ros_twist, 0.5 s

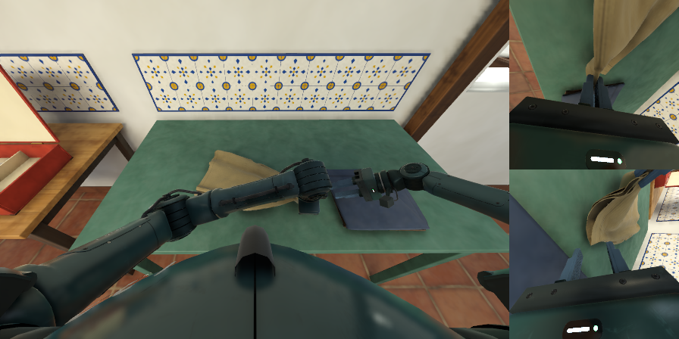R 455 -282 885, 20 76 -61, 15 60 79, 45. L 396 -154 930, 37 -21 -90, 92 -5 39, 5. Base. Head 0 48. Camera 108 0 1381, 67 0 -74, 0 -100 0

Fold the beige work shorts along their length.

right_twist: {linear: {x: -0.002, y: 0.005, z: 0.002}, angular: {x: 0.04, y: 0.10, z: -0.08}}
right_gripper: {position: 0.048}
left_twist: {linear: {x: 0.006, y: 0.009, z: 0.014}, angular: {x: 0.00, y: 0.00, z: 0.07}}
left_gripper: {position: 0.000}
cmd_vel: {linear: {x: 0.000, y: 0.000}, angular: {z: 0.000}}
head: {pan: 0.00, tilt: 0.00}
